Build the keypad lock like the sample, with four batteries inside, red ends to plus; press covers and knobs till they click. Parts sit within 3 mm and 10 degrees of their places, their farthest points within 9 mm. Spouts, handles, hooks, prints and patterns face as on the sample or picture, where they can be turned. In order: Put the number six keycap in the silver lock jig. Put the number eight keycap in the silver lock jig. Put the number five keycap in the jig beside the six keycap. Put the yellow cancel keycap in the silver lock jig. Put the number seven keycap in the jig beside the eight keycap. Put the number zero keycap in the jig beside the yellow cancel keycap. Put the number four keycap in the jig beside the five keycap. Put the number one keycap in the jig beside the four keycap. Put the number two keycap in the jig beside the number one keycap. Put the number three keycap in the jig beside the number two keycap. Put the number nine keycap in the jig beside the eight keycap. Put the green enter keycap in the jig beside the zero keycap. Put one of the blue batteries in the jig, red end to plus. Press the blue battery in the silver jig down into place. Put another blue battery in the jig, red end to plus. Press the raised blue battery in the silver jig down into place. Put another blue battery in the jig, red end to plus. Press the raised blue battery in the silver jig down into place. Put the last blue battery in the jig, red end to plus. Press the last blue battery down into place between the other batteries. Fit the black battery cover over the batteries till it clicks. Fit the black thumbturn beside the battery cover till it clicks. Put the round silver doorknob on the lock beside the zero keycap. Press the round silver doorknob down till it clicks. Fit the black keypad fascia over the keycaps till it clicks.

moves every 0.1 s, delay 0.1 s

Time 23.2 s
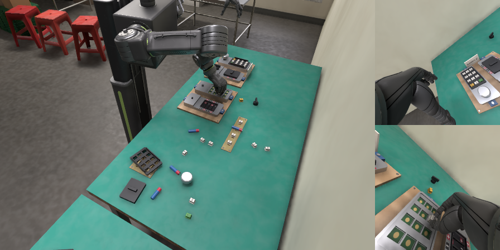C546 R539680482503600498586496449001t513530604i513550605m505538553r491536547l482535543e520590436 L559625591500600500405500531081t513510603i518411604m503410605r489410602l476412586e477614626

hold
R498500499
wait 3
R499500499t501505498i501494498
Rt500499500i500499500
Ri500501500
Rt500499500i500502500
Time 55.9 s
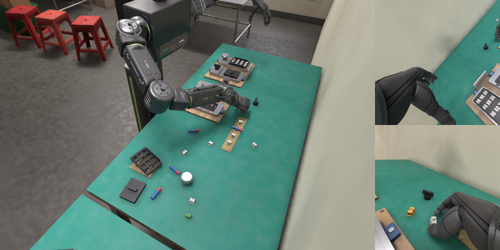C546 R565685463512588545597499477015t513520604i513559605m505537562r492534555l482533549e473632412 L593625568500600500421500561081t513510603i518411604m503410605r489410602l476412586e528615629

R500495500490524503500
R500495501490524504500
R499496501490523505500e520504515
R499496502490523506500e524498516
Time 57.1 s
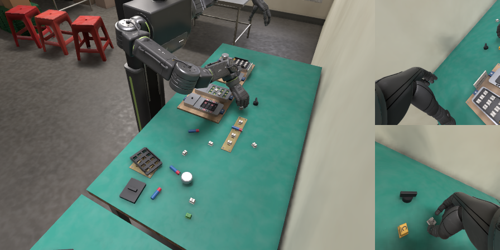C546 R565683464512599508555500417015t513520604i512559605m505537562r492534555l483533550e501611429 L594625568500600500421500561081t513510603i518411604m503410605r489410602l476412586e528615629

R499497499495523511500e530460546 Le500500500
R499497501496520509500e524471543
R499497501497514506500
hold
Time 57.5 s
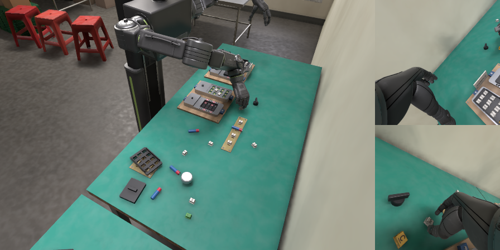C546 R565683464502600501534500406015t513520604i512559605m505537562r492534555l483533550e509600441 L594625568500600500421500561081t513510603i518411604m503410605r489410602l476412586e529615629

hold
hold
hold
hold
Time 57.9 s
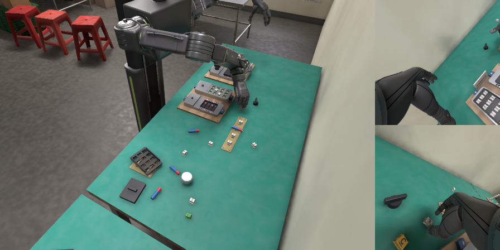C546 R565682464500600500530500404015t513520604i512559605m505537562r492534555l483533550e509599443 L593625568500600500421500561081t513510603i518411604m503410605r489410602l476412586e529615629

R499505501t499501500i500498500
R500509501t500505499i501494499m500500499l500500499
R500512500t500502500i500497500m499500500l499500500
R500511500t500502500i500497500l500501500
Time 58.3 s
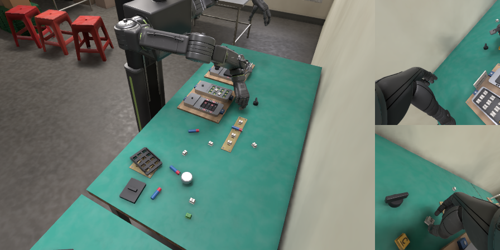C546 R565684464500600500530500405010t513523604i513555605m505537562r492534555l482533550e510601443 L593625568500600500421500561081t513510603i518411604m503410605r489410602l476412586e529615629

R499508500t501506499i501494499m500500499r500500499l500501499
Rt500501500i500498500m501500500r499500500l501500500
Ri500502500m500500501
Rt499497501m500500501r500500501
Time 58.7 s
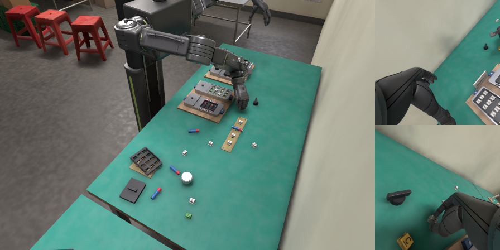C546 R565687464500600500530500405007t513525604i513553605m505537562r491534555l482533550e510603444 L593625568500600500421500561081t513510603i518411604m503410605r489410602l476412586e529615629

hold
hold
R499499500501499500500t500506500i500496500e498505496
R499499500501498500500
Rt500506500i500496500
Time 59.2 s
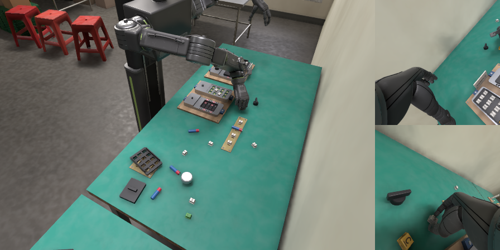C546 R565687464500600500530500405006t513526605i513553605m505537563r492534556l483533550e509604443 L594625568500600500421500561081t513510603i518411604m503410605r489410602l476412586e529615629

R498498500500498500500t500501500
R498489500500497500500t500505498i500495498m500500499r500500499
R497478501499495500500t501510497i501491497m500500497r500500497l500500498
R491471507499489500500t501512496i502490497
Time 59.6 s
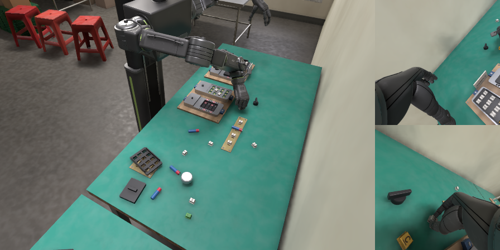C546 R565685464500600500533500406001t513529604i513550605m505537562r492534555l483533550e509602441 L594625568500600500421500561081t513510603i518411604m503410605r489410602l476412586e529615629

R485469514499483499500m500500497l500500498
R477474522500478499500i502490496m500500497r500500498l501500498
R472479527500475499500i501489496r500500498
R468483531499474500500m500500497r500500498l500500498
